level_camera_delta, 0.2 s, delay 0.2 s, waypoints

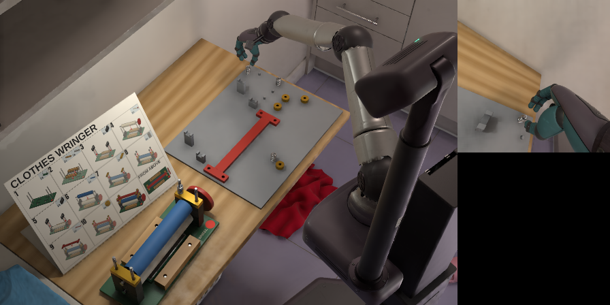R 64 1463 1561, 0 100 0, -70 0 72, 25, tips 15 27 124, 24 67 126, 6 67 125, -10 40 66, -21 39 60. Base. Camera 1534, 0 78 63, 100 0 0

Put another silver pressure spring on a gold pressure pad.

R500506500500500500501t500500500i500500500m500501500r500500500l500500500 B499500500
